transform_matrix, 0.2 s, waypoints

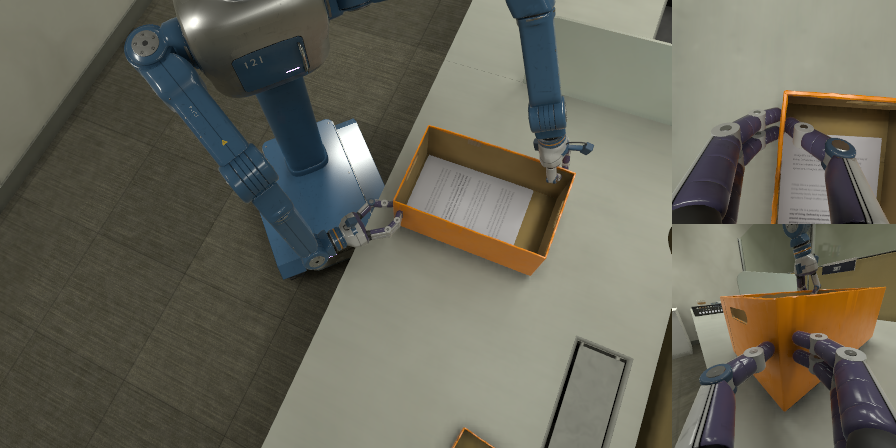R 467 159 115, -10 100 1, 100 10 0, 19, tips 0 -19 146, 12 17 147, -12 17 147. L 541 566 144, 24 26 -93, 72 -70 -1, 0, tips 0 7 145, 12 -9 146, -12 -10 147. Camera 937 -9 1317, -38 1 -92, 33 93 -12
right matrix: -0.004 0.995 -0.098 0.467 -0.009 0.098 0.995 0.159 1.000 0.005 0.008 0.115; gripper: 0.019; thumb: 0.000 -0.019 0.146; index: 0.012 0.017 0.147; middle: -0.012 0.017 0.147
left matrix: 0.653 0.717 0.244 0.541 0.668 -0.697 0.260 0.566 0.356 -0.006 -0.934 0.144; gripper: 0.000; thumb: 0.000 0.007 0.145; index: 0.012 -0.009 0.146; middle: -0.012 -0.010 0.147

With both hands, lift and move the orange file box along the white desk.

right matrix: -0.004 0.995 -0.096 0.462 -0.007 0.096 0.995 0.166 1.000 0.004 0.007 0.100; gripper: 0.004; thumb: 0.000 -0.012 0.144; index: 0.012 0.013 0.146; middle: -0.012 0.014 0.145
left matrix: 0.656 0.712 0.249 0.538 0.665 -0.702 0.255 0.569 0.357 -0.002 -0.934 0.129; thumb: 0.000 -0.005 0.139; index: 0.012 0.001 0.142; middle: -0.012 0.000 0.143
